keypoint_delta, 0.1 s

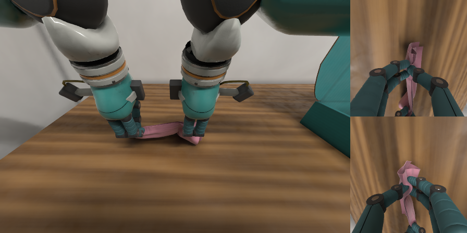R 37 183 220, -1 94 35, -1 35 -94, 0, tips 0 -8 145, 12 4 147, -12 4 147. L -94 183 217, 0 94 34, 0 -34 94, 0, tips 0 6 146, 12 -6 147, -12 -5 147. Base. Head 0 35. Camera 1054, 0 57 82, 100 0 0

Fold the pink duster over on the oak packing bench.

R500505489500501499500501499t500525486i500479489m500480489 L500505489500499504500502495t500474484i500519490m500521488 B500500500
